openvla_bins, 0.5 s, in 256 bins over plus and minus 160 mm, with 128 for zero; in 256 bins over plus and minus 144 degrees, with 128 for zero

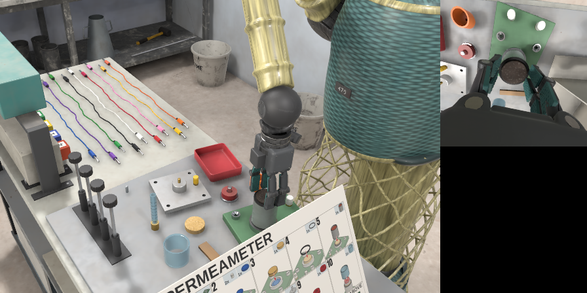R 110 106 1045, -5 81 59, 43 55 -72, 55. Base. Camera 840, 4 -81 -59

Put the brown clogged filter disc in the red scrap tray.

128 128 128 128 128 128 103 128 128 128
